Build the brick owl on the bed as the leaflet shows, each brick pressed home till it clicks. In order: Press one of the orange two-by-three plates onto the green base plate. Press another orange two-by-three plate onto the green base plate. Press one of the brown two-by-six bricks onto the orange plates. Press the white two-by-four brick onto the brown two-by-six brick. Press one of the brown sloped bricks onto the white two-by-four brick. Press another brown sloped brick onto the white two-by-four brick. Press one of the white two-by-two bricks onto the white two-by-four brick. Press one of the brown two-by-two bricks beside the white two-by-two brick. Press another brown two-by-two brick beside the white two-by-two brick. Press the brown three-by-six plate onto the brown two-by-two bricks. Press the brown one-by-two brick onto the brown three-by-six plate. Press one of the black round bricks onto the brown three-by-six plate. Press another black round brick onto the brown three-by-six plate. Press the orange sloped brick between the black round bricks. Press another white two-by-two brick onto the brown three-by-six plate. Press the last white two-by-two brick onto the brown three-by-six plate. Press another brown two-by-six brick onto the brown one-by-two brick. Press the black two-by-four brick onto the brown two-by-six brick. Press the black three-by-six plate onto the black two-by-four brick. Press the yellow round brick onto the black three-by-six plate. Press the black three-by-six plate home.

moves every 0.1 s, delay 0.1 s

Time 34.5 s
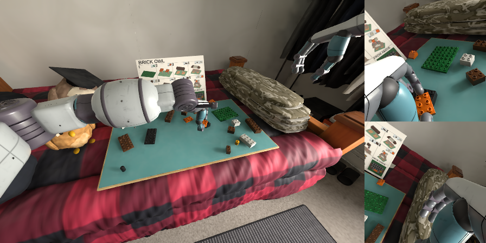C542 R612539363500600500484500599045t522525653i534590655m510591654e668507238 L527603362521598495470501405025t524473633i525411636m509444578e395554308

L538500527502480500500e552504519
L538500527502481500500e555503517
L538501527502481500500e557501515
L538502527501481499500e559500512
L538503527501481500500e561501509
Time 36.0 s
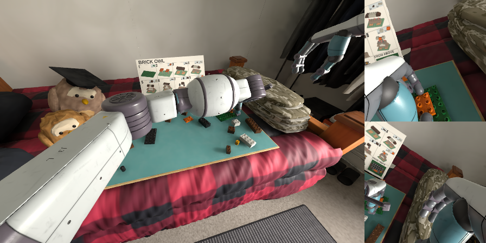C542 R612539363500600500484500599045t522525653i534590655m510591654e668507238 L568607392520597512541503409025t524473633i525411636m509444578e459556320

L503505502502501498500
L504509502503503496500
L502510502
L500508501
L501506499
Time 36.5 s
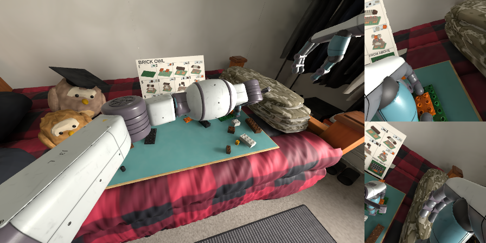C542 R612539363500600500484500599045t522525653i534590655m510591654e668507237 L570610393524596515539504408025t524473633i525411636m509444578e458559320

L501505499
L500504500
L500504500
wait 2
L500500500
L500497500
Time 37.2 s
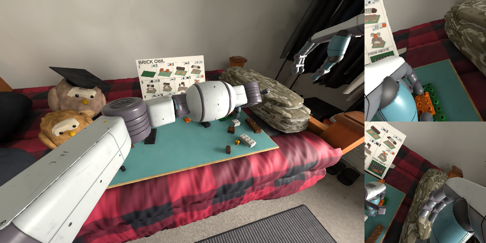C542 R612539363500600501484499599045t522525653i534590655m510591654e668507238 L570611393524596515539505408025t524472633i525411636m509444578e458560320

L501498500501500500500
L501499499502500500500t499496499
L501501498502500500500
L500502499
L500504500
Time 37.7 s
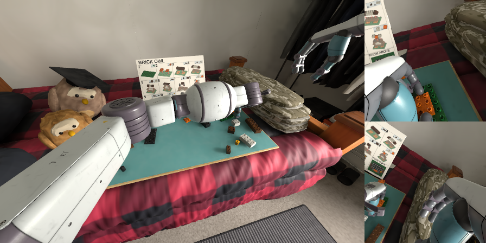C542 R612539363500600500484500599045t522525653i534590655m510591654e668507238 L570610393524596517539507408025t524472633i525411636m509444578e458560320

L500504501
L500504500e500499500
Li501506497e500499500
hold
hold
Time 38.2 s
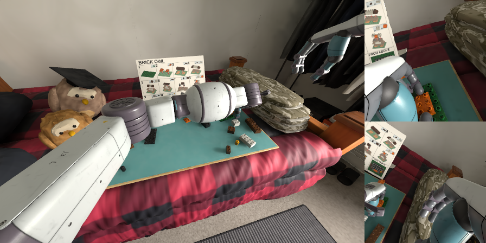C542 R612539363500600501484499599045t522525653i534590655m510591654e668507238 L570611393524595517539506408025t524472633i525411636m509444578e458560320

L500502501t500498500i501503499
L500500501t500499500i500500501
Lt500501500i500499501
hold
L500499500t500502500i499498500
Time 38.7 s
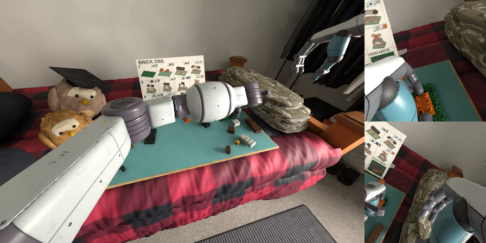C542 R612539363500600500484500599045t522525653i534590655m510591654e668507238 L570611393524596517539506408025t524473633i525410636m509444578e458560320

L500498500t500502500
L500494500t500504502i499496501m500501503
L500491500499500501500t500498500i500503499m500502515
L501493500497500505500t500494500i501507499
L502497501494500509500t500490499i501511499
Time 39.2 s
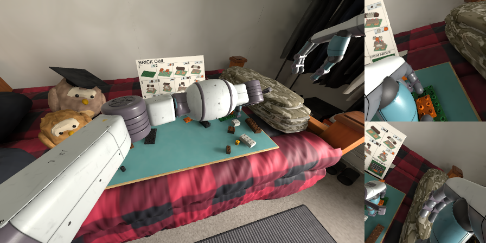C542 R612539363500600500484500599045t522525653i534590655m510591654e668507238 L570608393523596516539506408026t524475634i524409636m509446587e458559320

L502500501493500511500t500491500i501505500e524485500
L501500502492499511500t500499500i500505500
L501499502492499511500t500501500i500503500
L502499502493500510500t500501500
L501499501496500507500t500497500i500501500
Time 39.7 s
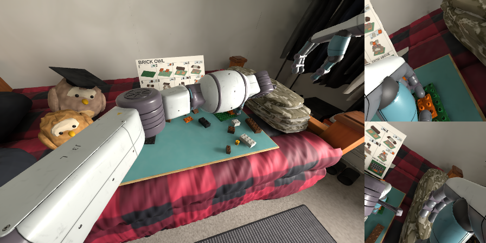C542 R612539363500600500484500599045t522525653i534590655m510591654e668507238 L570608393504600502538501408015t524468633i526419635m509446593e471552319

L500500500t500499500i500501500
L499503500t501497499i501504499m500500498
L500506500t500499500i500500499m499500500
L500507500t500499499i500501499
L500507500t500499501i500497501m500500501
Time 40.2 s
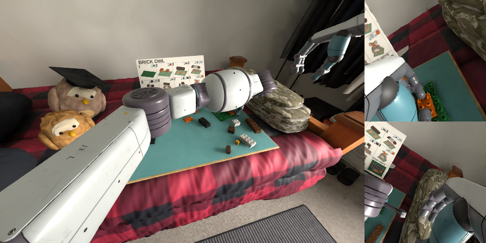C542 R612539363500600500484500599045t522525653i534590655m510591654e668507238 L570609393500600500539500408010t524465633i526422634m508446593e475552319

L500510500t500499501i499497502
L500512501t500499501i500500501m500500499
L499514501t500497500i500503500m500500497
L499516501t501496499i501505499m500501496
Lm500500496
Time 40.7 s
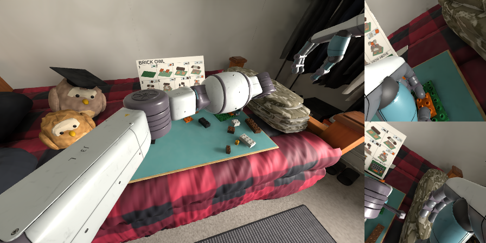C542 R612539363500600501484499599045t522525653i534590655m510591654e668507238 L570611394500600501539501408007t524462631i527423632m508446591e475553319

Li500502501m500500496
Lt501500501i500500502m500500496
Lt500501502i499498503m500500496
Lt500502503i499497504m500500496
L501509500m500499497e502499500
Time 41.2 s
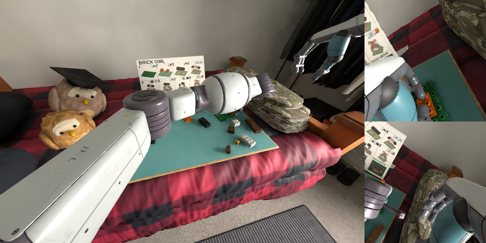C542 R612539363500600501484499599045t522525653i534590655m510591654e669507238 L570611394500600501539501408003t524459630i527425631m509446585e475553319

L501506500t500503503i499496504m500499500
L501502500m500500503
L501498500t500504502m500500504
L500494500m500500504
L499490500i499497501m500500503
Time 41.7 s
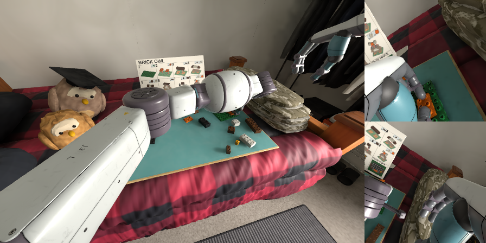C542 R612539363500600500484500599045t522525653i534590655m510591654e668507238 L570610393500600500539500408008t524462633i526422635m509446586e475552319

L497489499500502500500t500504501i499495501m500500503
L493490498500504499500t500510503i499490502m500500504
L486492497500508499500t500513503i498487502m500500504
L479493496500513498500t500511502m500500503e458497507
L473495494500516498500i499494501e448498506
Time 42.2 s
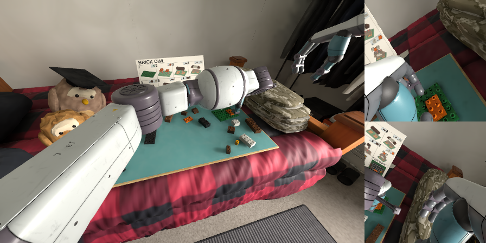C542 R612539363500600501484499599045t522525653i534590655m510591654e668507238 L566605392500600501530501405025t524473636i525410637m509446592e468550320

L470495493500518498500e444500503
L469497492500519497500t500501500i500499500e444502501
L469498493499519497500
L469499493499519497500
L469499493499519497500
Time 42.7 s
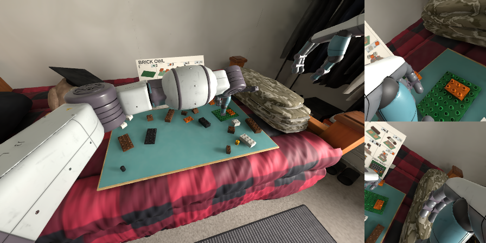C542 R612539363500600501484499599045t522525653i534590655m510591654e668508238 L550603388504600501497501400031t524477636i524406637m509446593e440550321

L469500493499519497500e452504491
L469501493499519497500e454502489
L469501493498519498500
L469502493498519498500
L470502494498519497500
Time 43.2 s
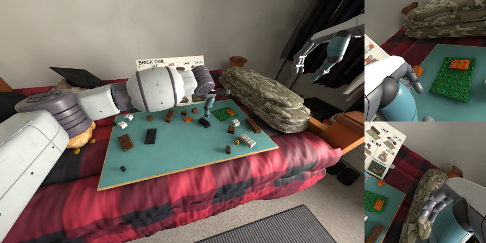C542 R612540363500600501484499599045t522525653i534590655m510591654e668508238 L534603384508600498462501407031t524477636i524406637m509446593e414552316

L469502494498519497500
L469503493498519498500e468503486
L469504493498519498500e471503486
L470504494497519498500e475506487
L471505495497518498500e480509488
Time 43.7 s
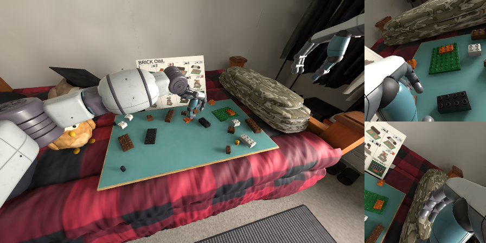C542 R612539363500600501484499599045t522525653i534590655m510591654e668508238 L517604380509599493432501426031t524477636i524406637m509446593e396554309

L474506495497516498500e484509489
L478506496498514498500e489508492
L485508497498510499500
L492507498499506500500
L496505500
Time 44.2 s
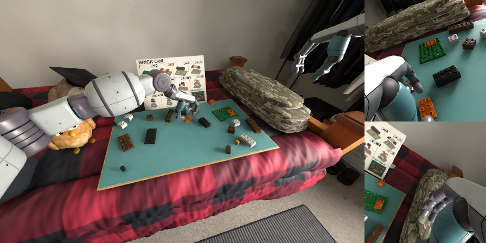C542 R612539363500600501484499599045t522525653i534590655m510591654e668507238 L506607378509599487416501445031t524477636i524406637m509446593e388559303

hold
L500500500499500500500
hold
hold
L502503502
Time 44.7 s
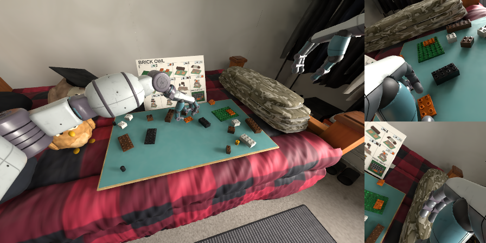C542 R612539363500600500484500599045t522525653i534590655m510591654e668507238 L506608378509599486416500446031t524477636i524406637m509446593e388559303

L504506504
L504510503
L502513502
L500511501
L500507500
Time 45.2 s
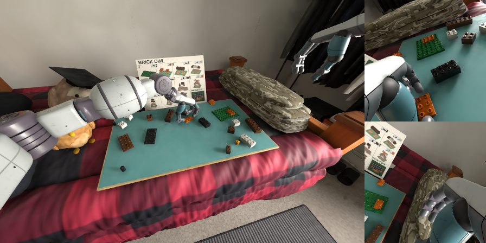C542 R612539363500600500484500599045t522525653i534590655m510591654e668507237 L507613379509599486416500446031t524477636i524406637m509446593e390562304

L500503500
hold
Lt500499498i500502498
Lt500495498i501505498
hold
Li501504499
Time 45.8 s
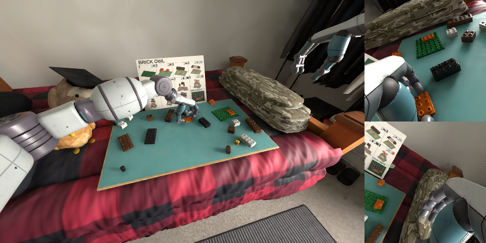C542 R612539363500600500484500599045t522525653i534590655m510591654e668507238 L507614379509599486416500446029t524476634i524408636m509446593e390562304

Lt500503501i500501500
Lt500501501i500502499m500500499
Lt500499500i500503499m500500496
hold
Lt501496498i501504499m500500496
Li501504500m500500496
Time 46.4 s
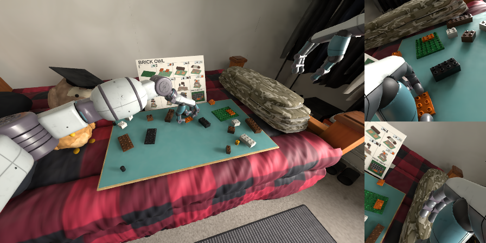C542 R612539363500600500484500599045t522525653i534590655m510591654e668507238 L507614379509599486416500446025t524474634i525412635m509446589e390563304

Lt500497499m500500496
L500500500i500505499m500500496
L501497500m500500496
L502494500499499500500t500497499
L504488501499496500500i501506499m500499497
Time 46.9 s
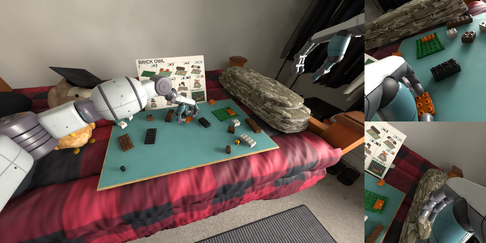C542 R612539363500600500484500599045t522525653i534590655m510591654e668507238 L507613379509599486416500446024t524474634i525412635m509445583e390562304

L507485501500494500500e500487503
L510485502500491500500t500496498m500499497
L513488502500488499500
L517490502500486499500
L519492503500484499500
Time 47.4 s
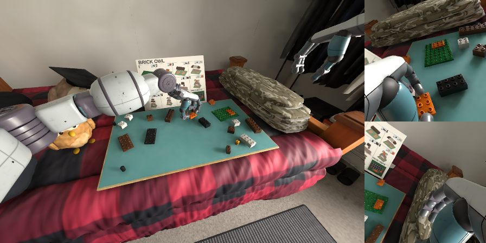C542 R612539363500600500484500599045t522525653i534590655m510591654e668507238 L512606380512598487426500433025t525473634i525412636m509444579e391557306

L521494503500483499500
L521496503500482499500
L522497503500481499500e515495508
L523497502501481499500
L522498503501481499500
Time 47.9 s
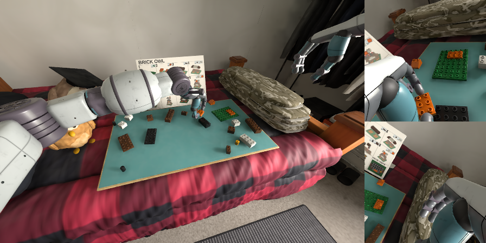C542 R612539363500600500484500599045t522525653i534590655m510591654e668507238 L524603382518598491452501412025t525473634i525412636m509444579e398555309

L522500503501481499500
L522501503501481499500
L523501502501481499500e527501510
L523502502501481500500
L523503502501481500500
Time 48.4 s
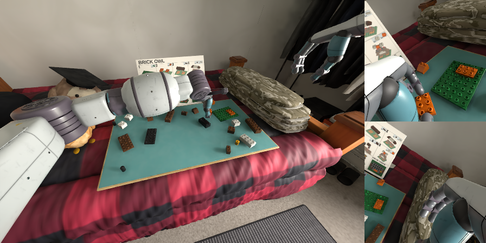C542 R612539363500600500484500599045t522525653i534590655m510591654e668507238 L536603384522597499486502401025t525473634i525412636m509444579e410556314

L523504503501481499500
L523504503501481500500e537503508
L523505502500481500500e539502508
L522506502501481500500e539504506
L520507502501483500500e537505504
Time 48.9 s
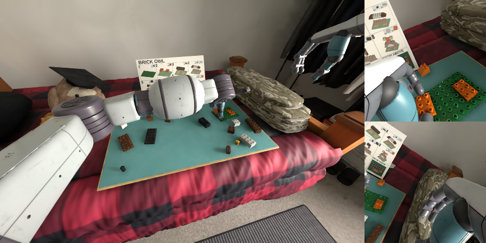C542 R612539363500600500484500599045t522525653i534590655m510591654e668507238 L548605385523597507521502402025t525473634i525412636m509444579e429558319

L517506502501486500500e532503503
L511506501501491500500
L507506501500495501500
L502503501500497501500
L501501500
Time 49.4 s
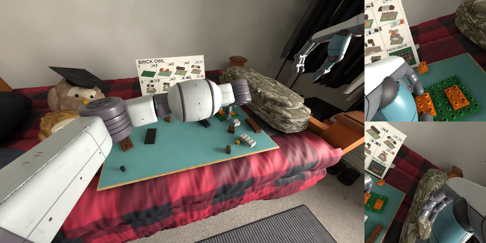C542 R612539363500600500484500599045t522525653i534590655m510591654e668507237 L555608386521597512539503408025t525473634i525412636m509444579e443560320

hold
hold
L500503500502501497500
L500505500504501494500
L499506500
L500506499
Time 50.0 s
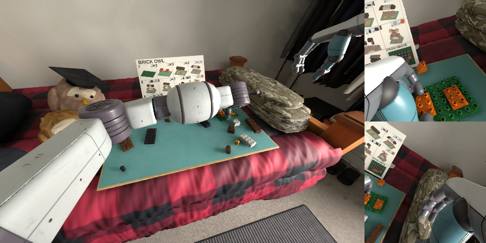C542 R612539363500600500484499599045t522525653i534590655m510591654e668507237 L555609387525596515539505408025t525473634i525412636m509444579e441562319

L500506500501500499500
L500506500t499497499i501506497
hold
hold
hold
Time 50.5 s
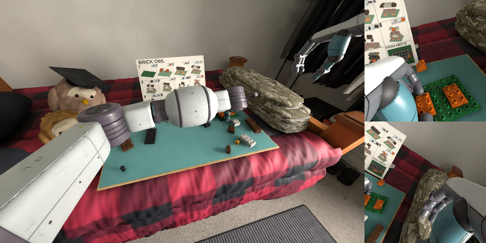C542 R612539363500600501484499599045t522525653i534590655m510591654e668507238 L555611387527595517539505408025t525473633i525412636m509444579e440565319

L500502501500500501500t500492498i502512495m500500502
L499500501t500491498i502511496
Lt500497499i501504499m500500501
Lt500500499i500499500m500500499
Lt500501499
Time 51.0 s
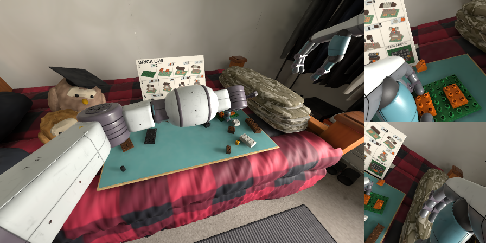C542 R612539363500600500484500599045t522525653i534590655m510591654e668507238 L555611387527595516539505408025t525473634i526412635m509444581e440564319

Li499498500
Lt500502500i499498500m500500499
Lt499504502i499496500
Lt498505504
Li500497501
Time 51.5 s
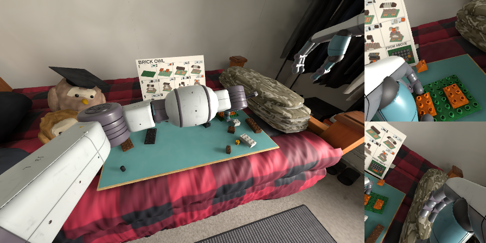C542 R612539363500600500484500599045t522525653i534590655m510591654e668507238 L555611387526595517539505408029t525476634i525408635m509444579e440564319

Lt498504503
Lt499504502
hold
Lt498504502
L501502500t498505502
L501500500
L501497499e500495501
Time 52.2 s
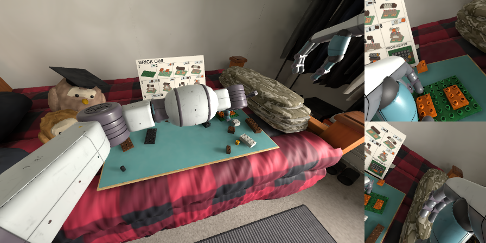C542 R612539363500600501484499599045t522525653i534590655m510591654e668507238 L555610387527595516539505408032t524478636i525406636m509444579e440564319

L501493499500500501500t500499498i500502499m500501514
L501493500497500505500t501493496i500506499
L502497500494500509500t501488496i500509499
L503499501493500512500t501488498i501510500
L504499501492500512500i501505500m500500501
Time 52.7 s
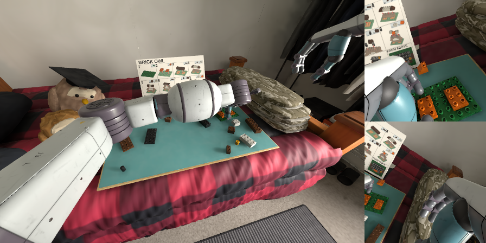C542 R612539363500600500484500599045t522525653i534590655m510591654e668507238 L555608387520597512539503408025t524474634i525412635m509446592e444560320

L503499501492500512500i500505500
L502499500493500512500t500501500i500503500e527483502
Lt500501500
L501500500499500502500t500499500
L499503501t500501500
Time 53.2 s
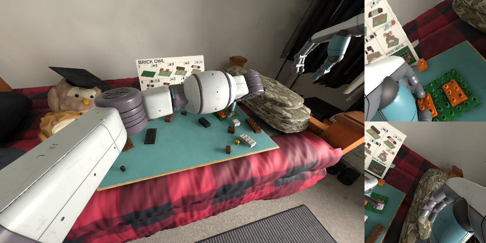C542 R612539363500600500484500599045t522525653i534590655m510591654e668507238 L555608386501600500539500408014t524467633i526420635m509446593e456553321

L500505501t500497499i500504499m500500499
L500507500t500499500i500500499m499500500
L500508499t500498499i500501499m499500500
L500509499t500496499i500502499m500500497
L500511500t500495498i500505499m501500496
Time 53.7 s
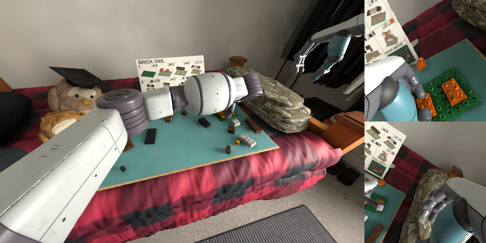C542 R612539363500600501484499599045t522525653i534590655m510591654e668507238 L555609387501600500539500408010t524464632i526422634m508446593e456554321

L500513500t500494499i501506499
L499514500499500501500t500496500i500503500m500500496
Lt500498501i500499502m500500496
L498513501t500500502i499496503m500500496
Lt500502502i499495503m500500496
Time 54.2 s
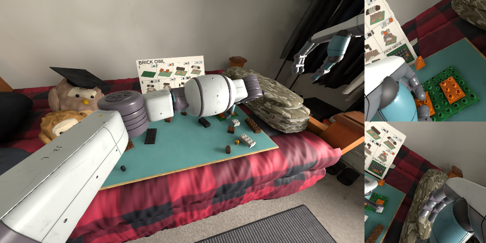C542 R612539363500600501484499599045t522525653i534590655m510591654e668507238 L556611387501600501539500408003t525460630i527427631m509445587e457555321

Lm500500497
Lt500503503i499494504m500500499
L498514501m500500502
L497516501m500500504
Lm500500504
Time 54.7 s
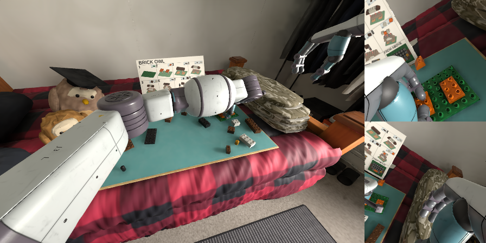C542 R612539363500600501484499599045t522525653i534590655m510591654e668507238 L556611387501600501538501408003t525460630i528427631m509446584e457556321

Lt499504503m500500504
Lm500500503
Lm500500503
hold
L497517501i498493505
L497519501m500500501
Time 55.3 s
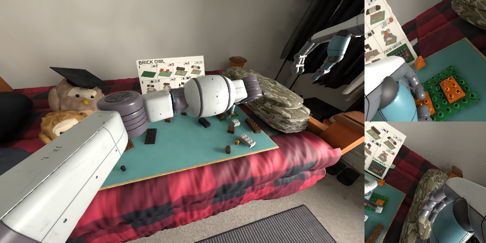C542 R612539363500600501484499599045t522525653i534590655m510591654e668507238 L556611387501600501538501408003t525460629i528427630m509446590e457556321

hold
hold
hold
R500503503500498500500 L497513502
R498505503500495500500 L497507502
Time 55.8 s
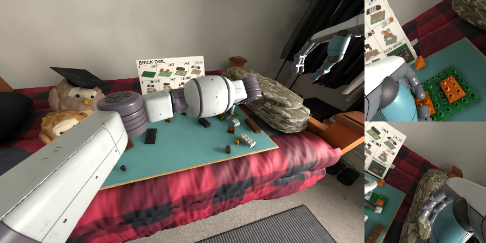C542 R612539363500600501484499599045t522525653i534590655m510591654e668507238 L555611387501600502538501408003t525460630i528427630m509446591e456556321

R496508503499491500500 L498502501
R494512503499487500500 L498497501e500494501
R493515502500484500500 L498493501e499492501
R492517500500482501500 L499490500e500492501
R492519500500481501500 L499487498t500501501m500500502
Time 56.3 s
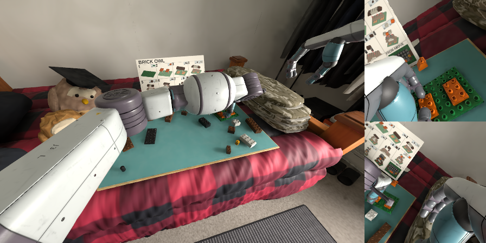C542 R609544363500600501462499593045t522525653i534590655m510591654e670515240 L555608386500600500539500408010t524463632i526420635m509446591e456554321

R492520500500480500500 L497484496500502500500
R492521500499481500500 L491479491500507500500
R491521500499481500500 L485475485500512500500e469479503
R491521500500481500500 L480474479500516500500e460477502
R491520500500481500500 L478476475499518500500e455483499
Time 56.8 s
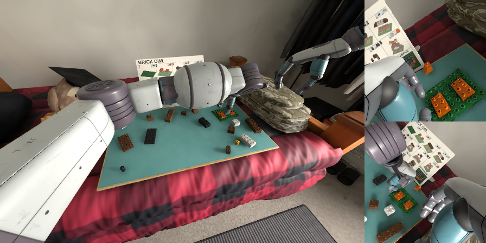C542 R604555364500600500432500573045t522525653i534590655m510591654e670521245 L550598381500600501527501404011t524464633i526420635m509446593e448548322

R492522500499481500500 L477480474499518500500
R492523501499481501500 L477482475499519500500
R492524501500481501500 L477484474498519500500
R492524501500481500500 L477485474498519499500e455494490
R492525500500481500500 L477485474499519499500
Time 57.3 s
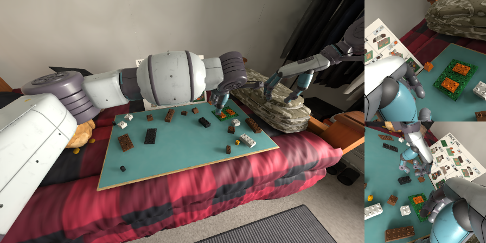C542 R600567364500600500410500544045t522525653i534590655m510591654e667514251 L538587367500600501492501400011t524464633i526420635m509446593e424542320

R492526500500481500500 L477486474499519500500
R492528500500481500500 L477489474499519500500
R492529501499481500500 L478490476499518500500
R492532500499481500500 L480493479499516500500e467498486
R492534500500482500500 L484494482499513500500
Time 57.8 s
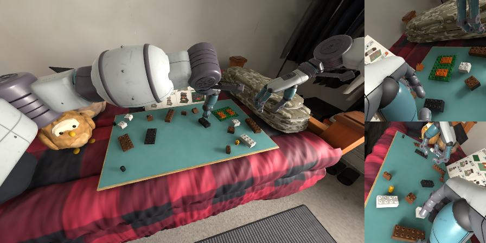C542 R595582364500600500400500509045t522525653i534590655m510591654e662508263 L526581354500600501459501409011t524464633i526420635m509446593e402540313

R494536500500484500500 L489497487498509500500
R495535500500487500500 L494500493498506500500
R497527501500492500500 L498502497
R499518500
R500508500
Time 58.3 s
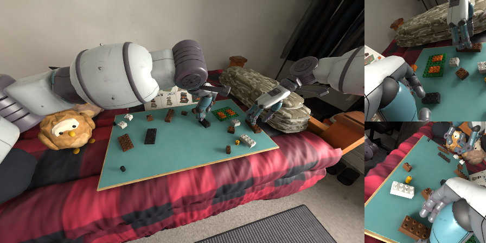C542 R592599364500600500401500486045t522525653i534590655m510591654e656509274 L521580349500600500448500415011t524464633i526420635m509446593e394540309

hold
hold
hold
R496502501500499499500
R493505502500498499500
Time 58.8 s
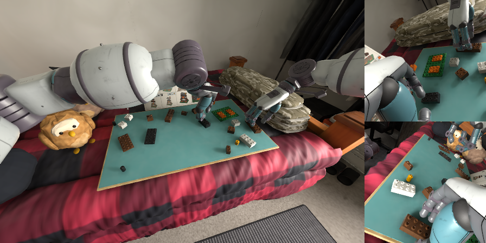C542 R592601365500600500401500486045t522525653i534590655m510591654e656509275 L521580349500600500448500414011t524464633i526420635m509446593e394540309

R494510502
R497514501500499500500
R499512500
R500507500
hold
